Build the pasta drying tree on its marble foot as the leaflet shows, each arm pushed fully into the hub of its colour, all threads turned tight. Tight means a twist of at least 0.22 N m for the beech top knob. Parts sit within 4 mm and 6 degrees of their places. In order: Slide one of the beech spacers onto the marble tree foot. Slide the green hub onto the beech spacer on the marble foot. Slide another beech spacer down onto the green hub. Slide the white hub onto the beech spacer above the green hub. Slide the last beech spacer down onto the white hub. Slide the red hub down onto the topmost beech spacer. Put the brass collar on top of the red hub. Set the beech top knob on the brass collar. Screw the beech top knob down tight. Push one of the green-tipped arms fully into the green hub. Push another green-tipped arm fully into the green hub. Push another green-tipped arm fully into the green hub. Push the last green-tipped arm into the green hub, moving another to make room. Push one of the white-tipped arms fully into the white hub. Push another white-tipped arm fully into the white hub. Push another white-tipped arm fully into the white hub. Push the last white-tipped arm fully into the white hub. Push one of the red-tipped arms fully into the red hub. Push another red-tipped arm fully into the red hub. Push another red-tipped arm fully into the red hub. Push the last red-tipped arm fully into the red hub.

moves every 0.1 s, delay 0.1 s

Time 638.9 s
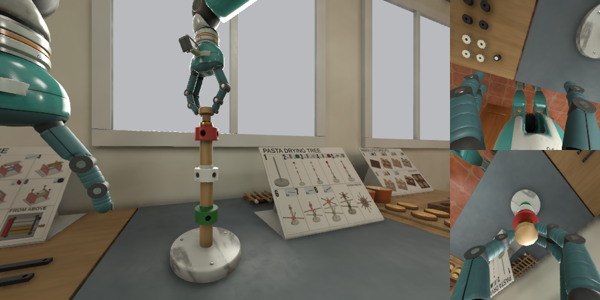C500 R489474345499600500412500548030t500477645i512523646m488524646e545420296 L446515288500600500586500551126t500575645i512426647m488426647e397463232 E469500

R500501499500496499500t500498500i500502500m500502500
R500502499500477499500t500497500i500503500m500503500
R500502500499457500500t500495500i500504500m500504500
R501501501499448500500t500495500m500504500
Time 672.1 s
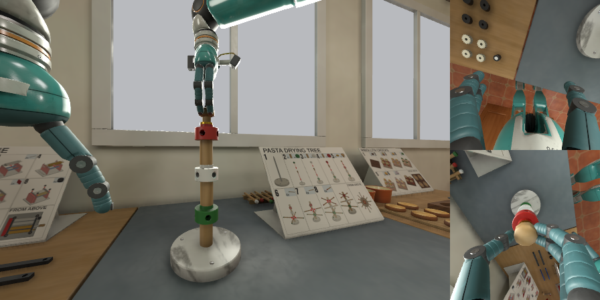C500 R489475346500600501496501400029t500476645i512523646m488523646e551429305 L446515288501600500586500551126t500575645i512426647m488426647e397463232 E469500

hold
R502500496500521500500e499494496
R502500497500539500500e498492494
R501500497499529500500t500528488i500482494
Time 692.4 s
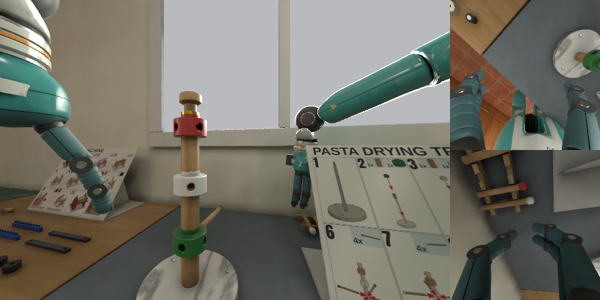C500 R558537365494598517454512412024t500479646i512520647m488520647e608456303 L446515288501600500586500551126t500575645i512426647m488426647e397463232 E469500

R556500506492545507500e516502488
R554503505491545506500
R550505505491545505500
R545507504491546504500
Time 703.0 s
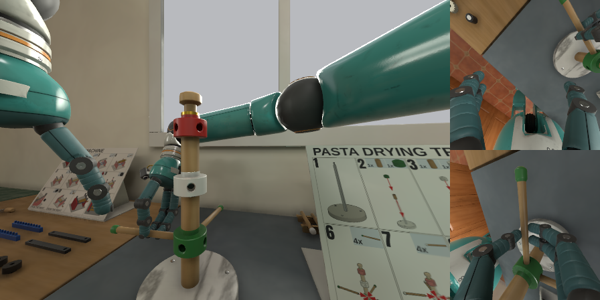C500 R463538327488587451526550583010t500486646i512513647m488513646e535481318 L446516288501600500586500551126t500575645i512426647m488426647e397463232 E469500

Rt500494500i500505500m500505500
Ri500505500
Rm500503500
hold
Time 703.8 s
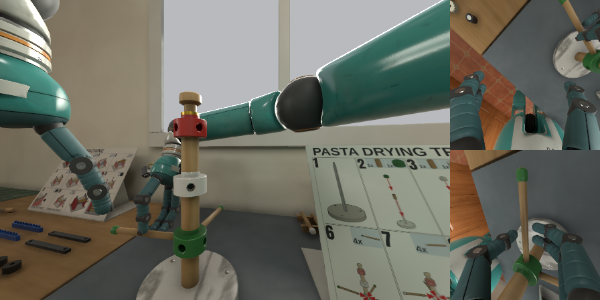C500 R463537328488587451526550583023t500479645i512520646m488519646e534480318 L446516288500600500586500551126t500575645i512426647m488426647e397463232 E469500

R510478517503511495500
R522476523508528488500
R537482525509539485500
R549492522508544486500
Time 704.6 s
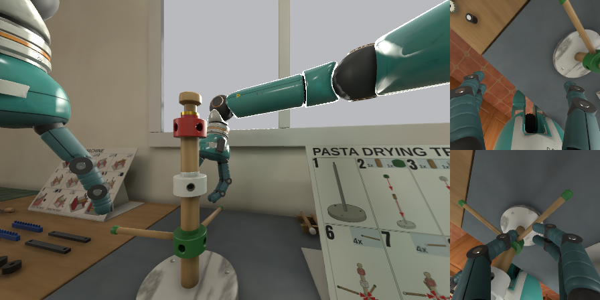C500 R491527344482596478591525532023t500479645i512520646m488520646e567464321 L446516288501600500586500551126t500575645i512426647m488426647e397463232 E469500

R558507511499544493500
R558507511498543494500
R558507510497543496500
R559507510497543497500
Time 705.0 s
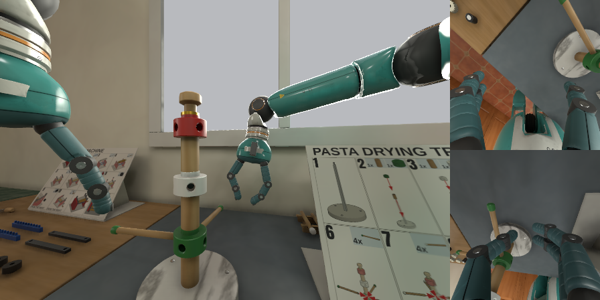C500 R517529349480597490593516468023t500479645i512520646m488520646e590460315 L446516288501600500586500551126t500575645i512426647m488426647e397463232 E469500

R558507509496543497500
R558506508495542497500e533496477
R559506508494543497500e529495477
R558506508494543498500
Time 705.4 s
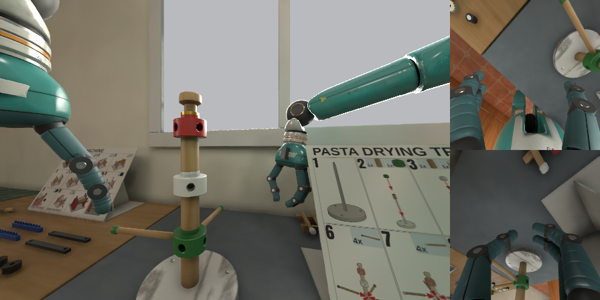C500 R543532354480598498554509416023t500479645i512520646m488520646e607459305 L446516288501600500586500551126t500575645i512426647m488426647e397463232 E469500

R557506508494543498500
R559505508494543498500
R559505507494544498500
R558505506493545498500
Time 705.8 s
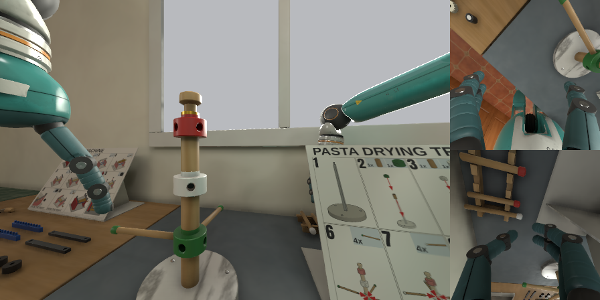C500 R569535357482598501491499400023t500479645i512520646m488520646e618458295 L446515288501600500586500551126t500575645i512426647m488426647e397463232 E469500

R558505506493546498500
R558506506493546498500
R556505506493546498500
R554505505493547498500
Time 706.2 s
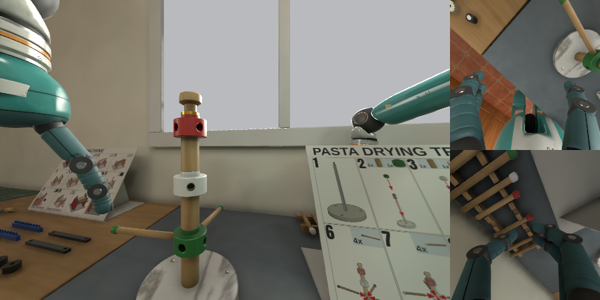C500 R595537359485599502429491431023t500479645i512520646m488520646e623459289 L446515288501600500586500551126t500575645i512426647m488426647e397463232 E469500

R548507504494547498500
R543508504494547498500
R530507503496539498500
R516507501498527498500
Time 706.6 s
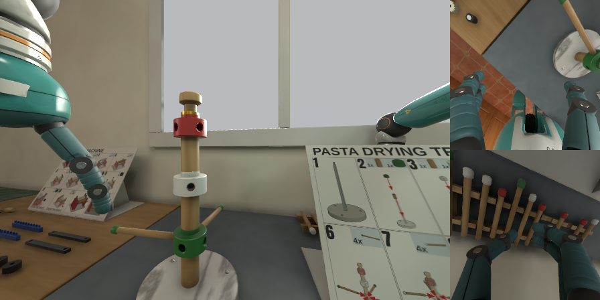C500 R617540361488599502401488497023t500479645i512520646m488520646e623460289 L446515288501600500586500551126t500575645i512426647m488426647e397463232 E469500

R506505500499517499500
R502502500499508500500
R501501500500503500500
hold
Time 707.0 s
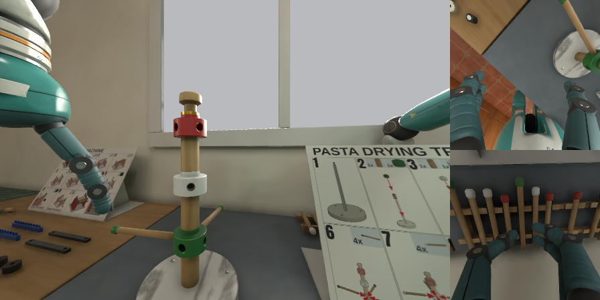C500 R622542361490599502404490526023t500479645i512520646m488520646e623461290 L446515288500600500586500551126t500575645i512426647m488426647e397463232 E469500

hold
hold
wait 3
R501510500t500505500i500495500m500496500
R502520500
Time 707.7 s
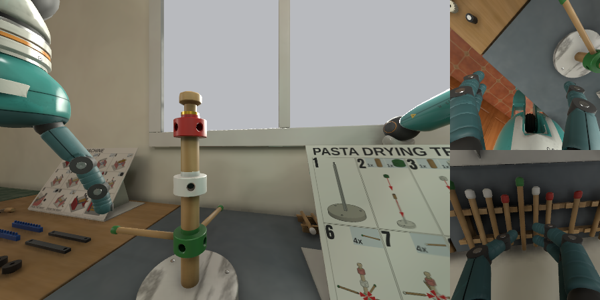C500 R622542361490599503404490526023t500479645i512520646m488520646e623461289 L446515288500600500586500551126t500575645i512426647m488426647e397463232 E469500

R501523500m500496500
R500521500i500499500m500499500
R500516500t500505498i500497499m500497499
R500512500t500501500i500499500m500499500
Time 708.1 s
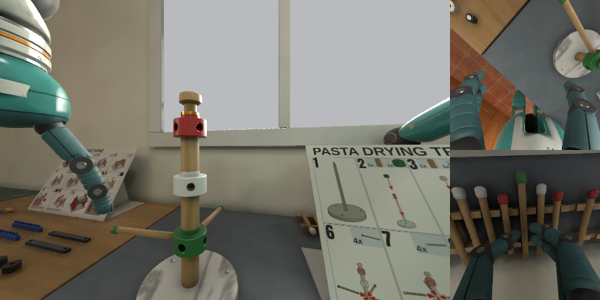C500 R622551361490599502404490526015t500484645i512515646m488516646e622463292 L446516288501600500586500551126t500575645i512426647m488426647e397463232 E469500

R499510500t500504499i500497499m500498499
R499507500t500505498i500495499m500496499
Rt500498501i500501501m500500501
hold
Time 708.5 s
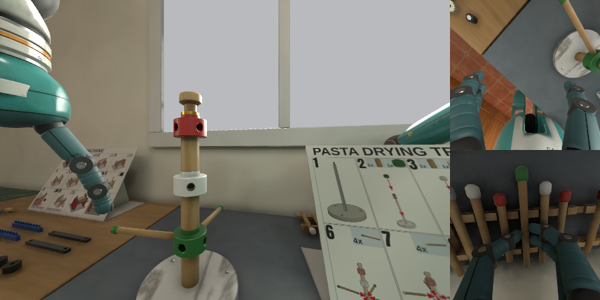C500 R622556362490599503404490526009t500488644i512513646m488514645e621465293 L446515288500600500586500551126t500575645i512426647m488426647e397463232 E469500

R500501500t500496502m500501501
R500501500
Rt500499500
Rt500503500i500498500m500498500
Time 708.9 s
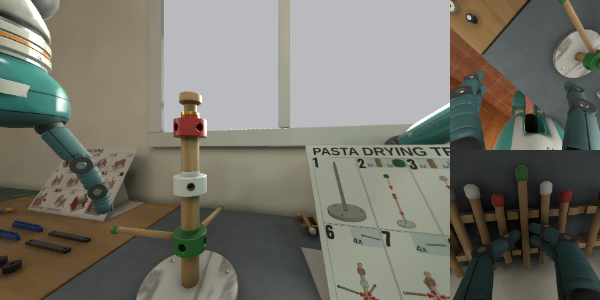C500 R622556362490599503404490526013t500484646i512514647m488515647e621465294 L446516288500600500586500551126t500575645i512426647m488426647e397463232 E469500

Rt500506500i500494500m500495500
Rm500495500
Rt500501500i500499500m500498500
Rt500505498i500497498m500497499
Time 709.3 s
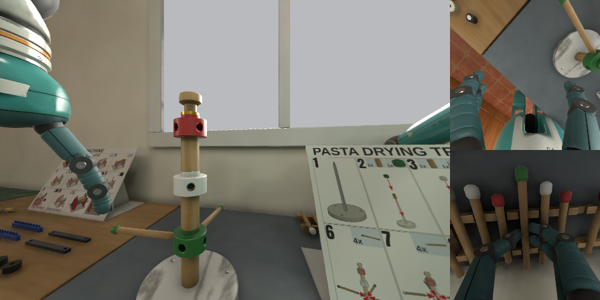C500 R622556362490599503404490526009t500487647i512512648m488513647e621465294 L446515288500600500586500551126t500575645i512426647m488426647e397463232 E469500

Rt500508496i500494497m500495498
Rt500510496i500493497m500494497
Rt500510496i500492497m500493497
hold
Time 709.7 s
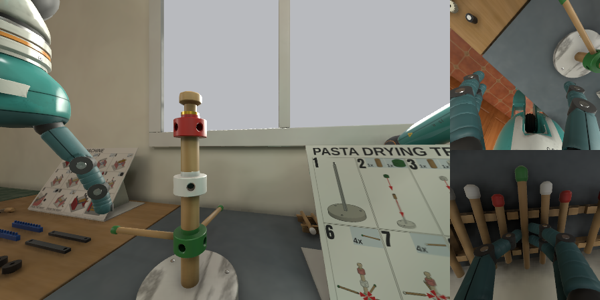C500 R622556361490599503404490526007t500488646i512512647m488512647e621465294 L446516288500600500586500551126t500575645i512426647m488426647e397463232 E469500

hold
R500495500
R501488499500499500500
R501480496501492500500
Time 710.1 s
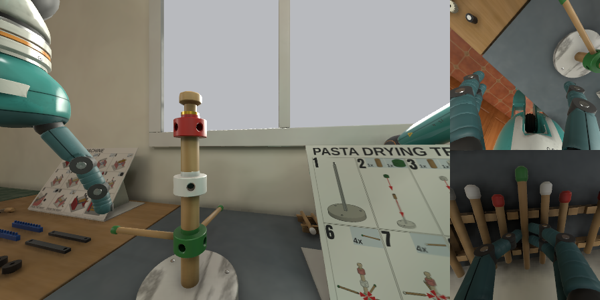C500 R622555361490599503404490526007t500488646i512512647m488512647e621464293 L446516288500600500586500551126t500575645i512426647m488426647e397463232 E469500

R499471493503483500500
R494458489505477498500
R489449486507474497500
R486444487509476496500
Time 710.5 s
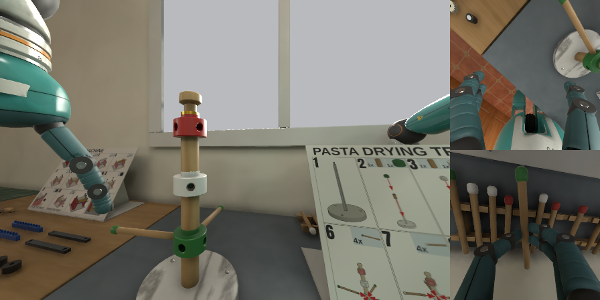C500 R621542358491599505401491504007t500488646i512512647m488512647e626459285 L446515288500600500586500551126t500575645i512426647m488426647e397463232 E469500

R484444489509479496500
R481444491509481495500e510495474
R479445491509483495500e508499479
R478447491508484495500
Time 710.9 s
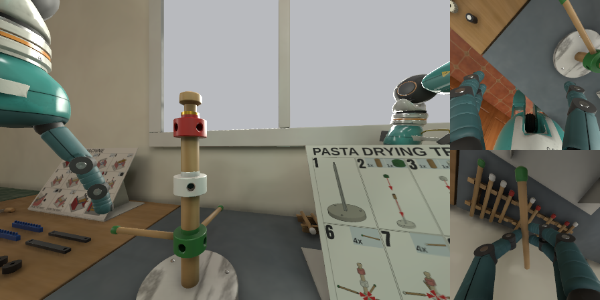C500 R614517353495598517405500469007t500488646i512512647m488512647e632454271 L446516288501600500586500551126t500575645i512426647m488426647e397463232 E469500

R476447490508485494500
R473448488507485494500
R470451486506484494500
R467456482504484494500
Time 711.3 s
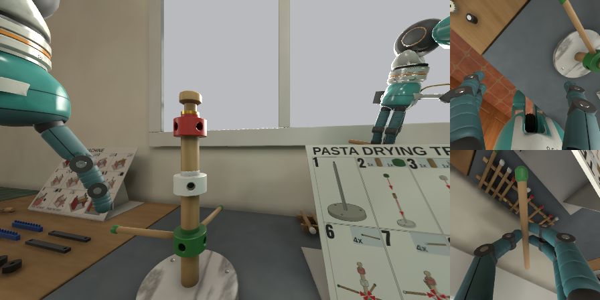C500 R603493349498596528415514449007t500488646i512512647m488512647e633453266 L446515288500600500586500551126t500575645i512426647m488426647e397463232 E469500

R464461478501484494500
R460471473497484495500
R456484469493484496500
R455500466488484498500
